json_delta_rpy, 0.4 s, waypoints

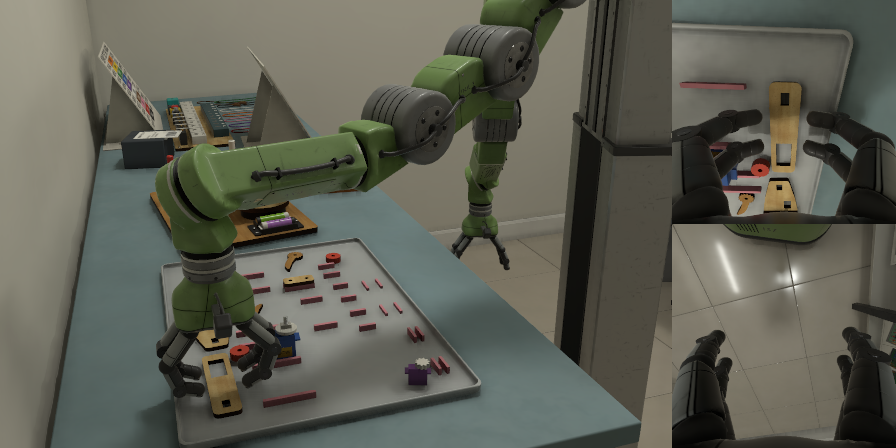R 71 -457 520, 0 0 -100, 99 13 0, 126, tips 18 -74 147, 18 74 147, -18 74 147, -18 -74 147. L 516 584 837, 0 -1 -100, 94 34 0, 43, tips 18 30 130, 18 -30 130, -18 -29 130, -18 29 130. Base. Camera 314 1284 1314, 8 -93 -36, -100 -7 -3

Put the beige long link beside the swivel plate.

{"right": {"rotation": {"roll": 0.1, "pitch": 0.0, "yaw": 0.0}, "thumb": {"thumb_x": 0.0, "thumb_y": 0.1, "thumb_z": 0.0}, "index": {"index_x": 0.0, "index_y": -0.1, "index_z": 0.0}, "middle": {"middle_x": 0.0, "middle_y": -0.1, "middle_z": 0.0}, "ring": {"ring_x": 0.0, "ring_y": 0.1, "ring_z": 0.0}}, "left": {"position": {"x": 0.2, "y": -0.6, "z": -17.4}, "rotation": {"roll": 0.1, "pitch": 0.1, "yaw": 0.1}, "grip": 0.35, "thumb": {"thumb_x": 0.0, "thumb_y": 0.2, "thumb_z": 0.0}, "index": {"index_x": 0.0, "index_y": -0.2, "index_z": -0.1}, "middle": {"middle_x": 0.0, "middle_y": -0.2, "middle_z": -0.1}, "ring": {"ring_x": 0.0, "ring_y": 0.5, "ring_z": -0.1}}}
